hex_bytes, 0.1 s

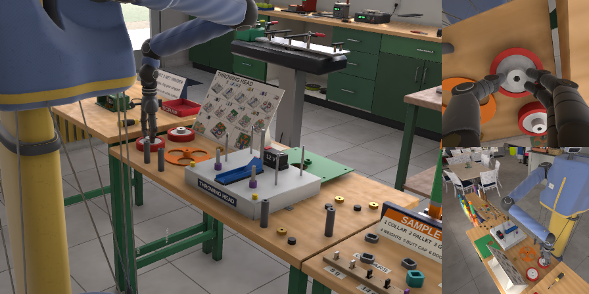R -270 735 1996, 0 100 0, -34 0 94, 37, tips 0 -30 177, 15 30 178, -15 29 178. Base. Camera 1548, 1 36 93, 100 -3 0

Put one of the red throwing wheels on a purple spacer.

7FC800811800800800D8280089B7DA8007817F380077F7E7800800800
